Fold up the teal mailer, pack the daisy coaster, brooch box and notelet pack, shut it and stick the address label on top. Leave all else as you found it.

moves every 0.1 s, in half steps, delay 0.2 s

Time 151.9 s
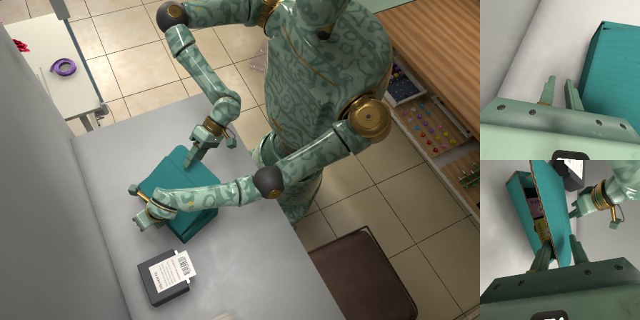C561 R483741375448555435461417460037e469679460 L450765341462592509568521570020e540721354

hold
hold
R500500500
R500500500500500500463
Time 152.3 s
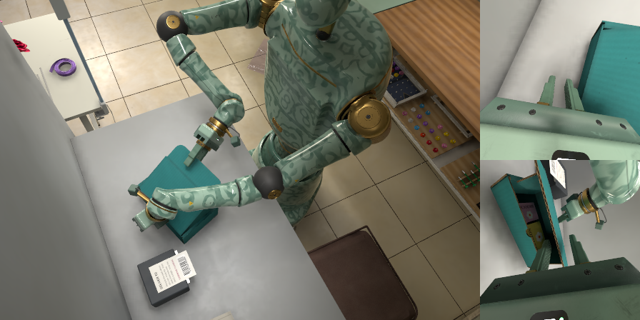C561 R483740375444542429470409470037e468684460 L450765341462592509568521570020e540721354

hold
hold
hold
hold
R500496500498500501500
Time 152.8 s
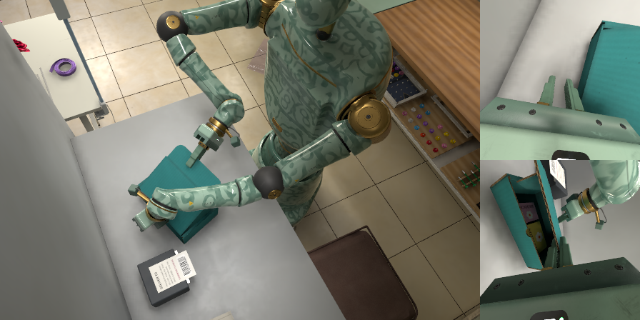C561 R483740374444542428470409470003e468684460 L450765341462592509568521570020e540721354

R497492497495500504500
R497490497486500514500
R497492497475500525500e505542491
R496496495469500531500e508554488
R496496495468500532500
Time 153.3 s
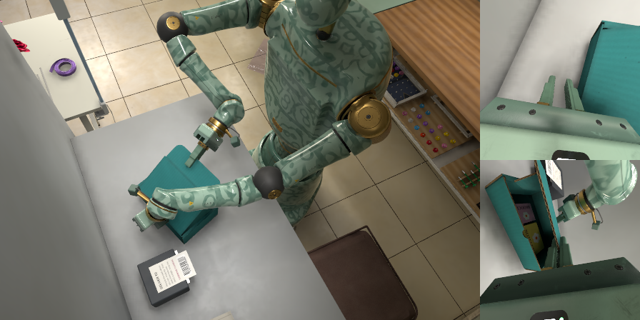C561 R482739374442533426477406477003e469689460 L450765341462592509568521570020e540721354

R497498497468502532500
R497498497466500533500e516558487
R499500496469500531500
R499502496474500527500
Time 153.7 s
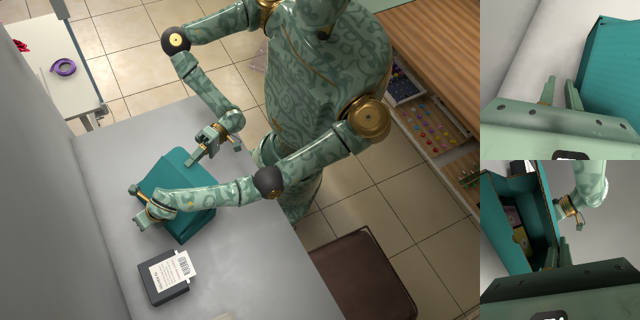C561 R481739373437499422500400501003e471702458 L449765341462592509568521570020e540721354

R499502498477500522500
R502502499481500518500
R503500501489502511500
hold
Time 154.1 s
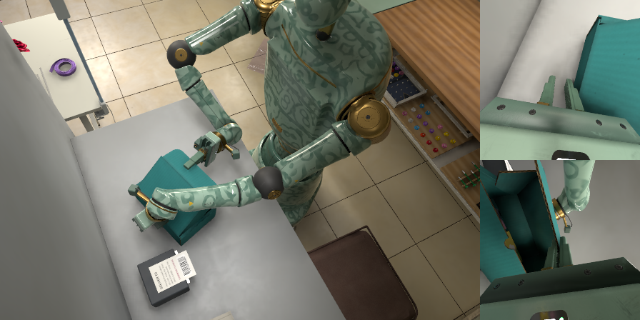C561 R481740372440473424519404519003e475711456 L450765341462592509568521570020e540721354

R500498500
hold
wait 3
R500504500507500491522
R500508500520502479500e490470502
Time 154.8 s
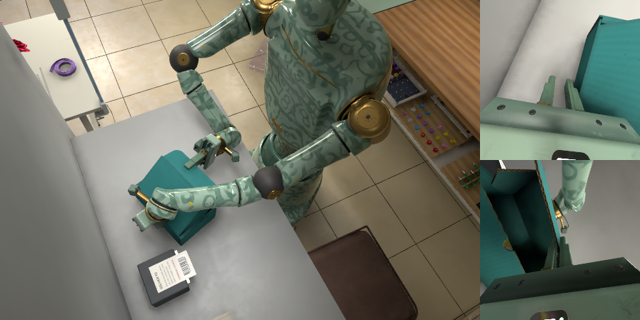C561 R481740372441470425521405522003e475712456 L450765341462592509568521570020e540721354

R498508501534512465500e487462501
R498506501544522454500e488464503
R503506501551516450500 L501500502
R506506504552506447500e481430507 L500498504500502500500
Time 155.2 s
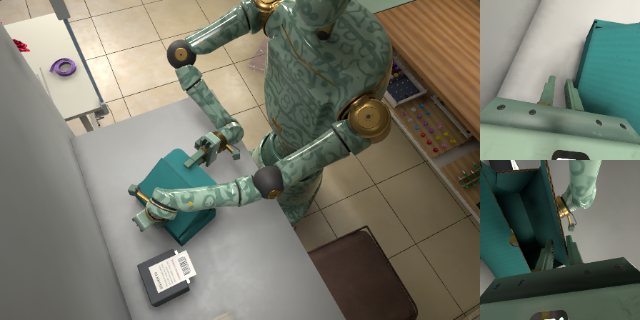C561 R480741372433496426503400502025e473705457 L450765341462592509568521570020e540721354

R507508506552500447500 L500498506
R507506508552500447500
R507502508551500450500
R507498506545500456500
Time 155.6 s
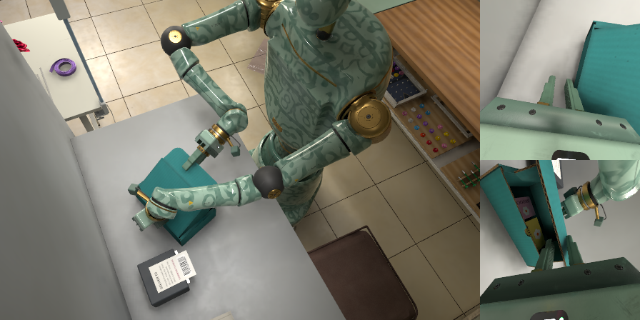C561 R481743373439549438465413465025e470689458 L449765342462592510569521570020e540721355

R506496504528500472500
hold
hold
hold
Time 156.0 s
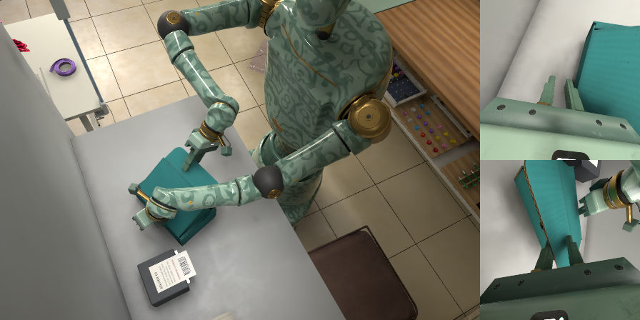C561 R482742374456578455445437445025e469681458 L449765342462592510569521570020e540721355

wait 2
R499502503
hold
R501502502
hold
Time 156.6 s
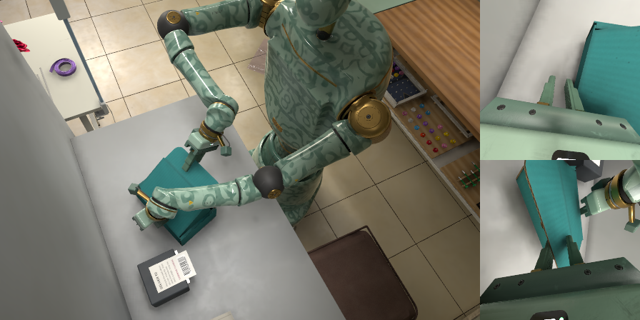C561 R482743374456577455445437445025e469682458 L450765342462592510569521570020e540721355

hold
R511480513503500497500
R525462525506500493500
R536458531514500486500
R542466531522500479500
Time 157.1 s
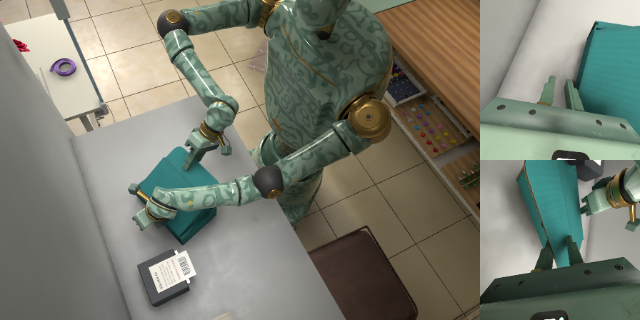C561 R484740376457579456444438444025e469678459 L449766342462592510569521570020e540721355

R544478530533500470500 L503500503
R543490528540500460500 L504500505
R535504518544500454500 L504498505
R523514510546500454500
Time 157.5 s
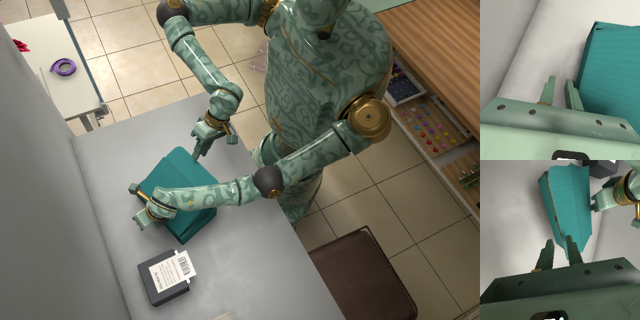C561 R493734383472592473435461434025e471670458 L450766342462592510569521570020e541722355

R511526500544498454500 L503500503
R499530492538500461500
R491522488523500476500
R489510489
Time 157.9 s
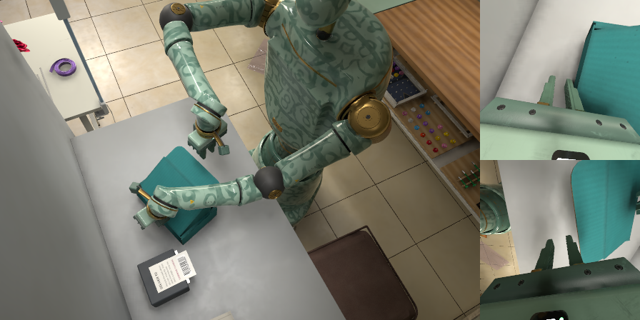C561 R496738384505600505430508429025e475675449 L450765343462592510569521570020e541723355

R491508495502500499500
R497512497
R497518497497500503500 L500498500
R496524495495500504500
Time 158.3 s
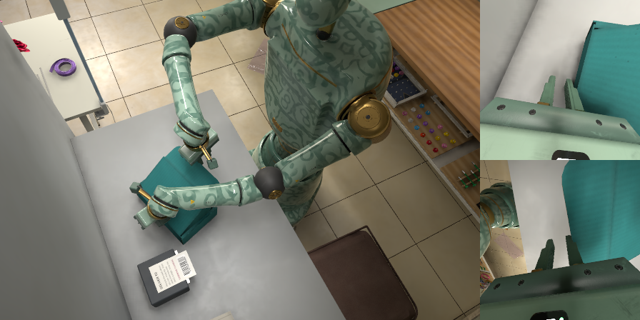C561 R495741382513598513431518430024e476678446 L450765343462592510569521570019e541722355

R493526494494500507500
R490528491491502510500
R487530488489502511500
R483530485489500511500
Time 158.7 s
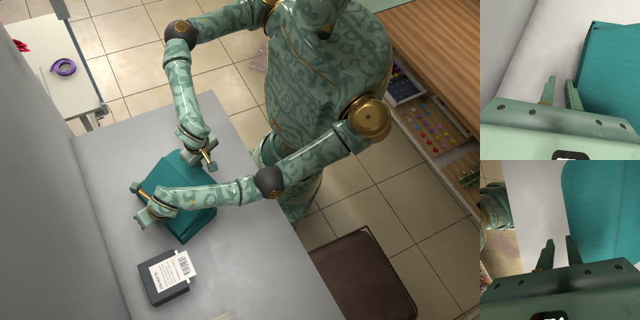C561 R494746381510599510431514429023e475681447 L450765342462592510569521570019e541722355

R480528482489500511500
R479526480487500511500
R479524478486500514500
R477520479486500514500
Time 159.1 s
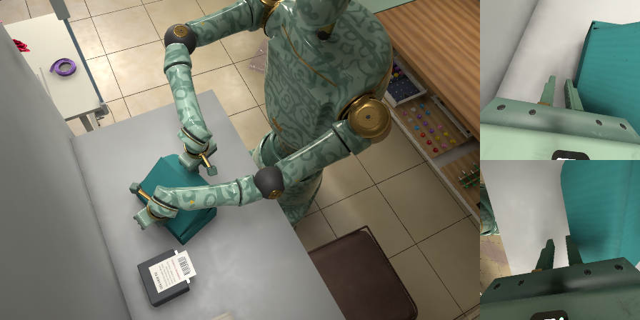C561 R490753378503600502430503429024e475685447 L450765342462592509569521570019e541722355

R479516478487500511500
R479512480489500511500
R485508484493500509500
R489506489496500506500
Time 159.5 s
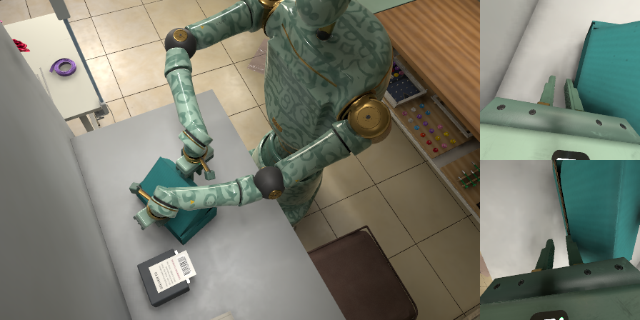C561 R486757373494600493430491429024e475688447 L450765342462592510569521570019e541722355

R493504494
R500500500498500501500
R511496513
R524490523
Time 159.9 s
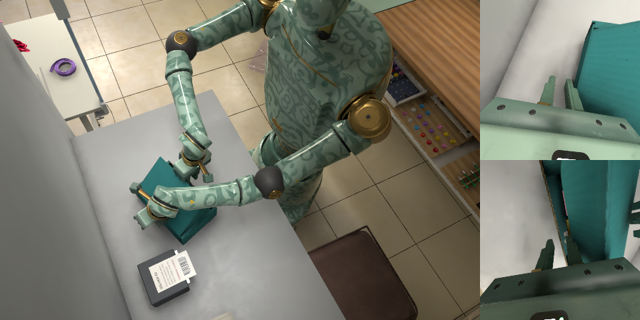C561 R484758371490599490431486429024e475689446 L450765342462592510569521570019e541722355

R528482528496500501500
R531474529493500505500
R531472531489500511500
R532472532481500518500
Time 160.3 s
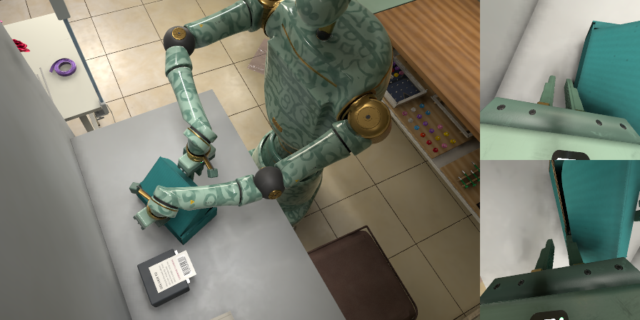C561 R488756376489599488431483430024e473685451 L450765342462592510569521570020e541722355

R521470522469500531500
R510468509459500542500
R503468501453500549500
R497466497451500550500
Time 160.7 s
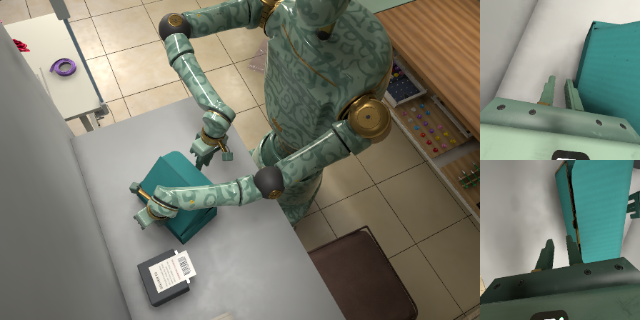C561 R493750381470591470436458435025e471680456 L450765343462592510569521570020e541722355

R494466491452500547500
R493470488456500541500
R494482491474500526500
hold
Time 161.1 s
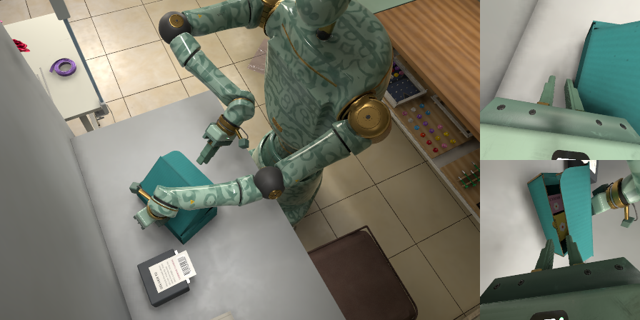C561 R492743380443559442459419458025e472683453 L450765343462592510569521570020e541722355

R500498500
R500498500500500500500
hold
hold
hold
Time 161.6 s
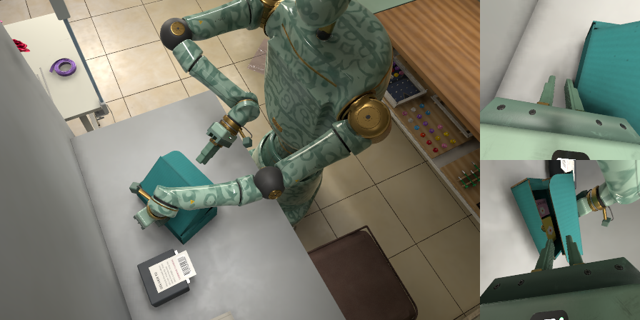C561 R491741379440550438465414464025e472684453 L450765342462592510569521570020e541722355

hold
R502498499
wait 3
R486502486501500497512
R471508475505498496500
R470514473
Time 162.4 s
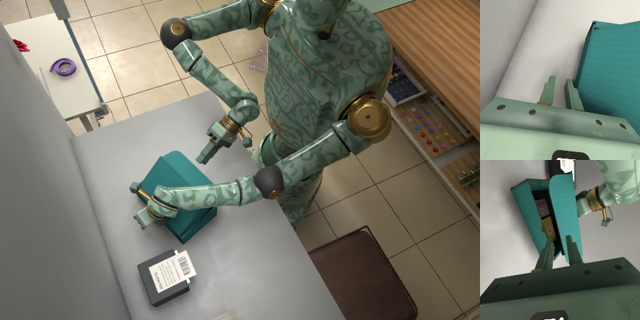C561 R491741378440551438464414464027e472684453 L450765343462592510569521570020e541722355

R479516478e502500495
R486518486495500504500
R493520492489500511500
R496522495486500514500
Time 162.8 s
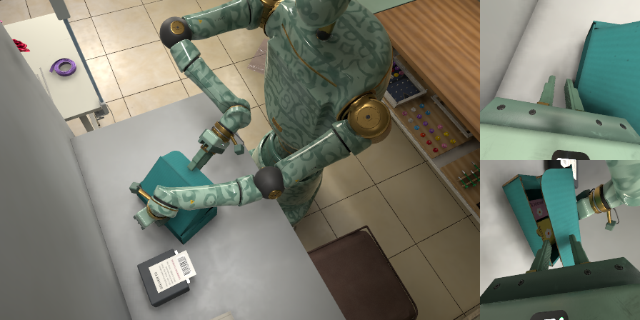C561 R485744373441552439464415463037e472684452 L450765343462592510569521570020e541723355

R496522495484500515500
R493520494489500511500
R493518494
R493512494511500489500
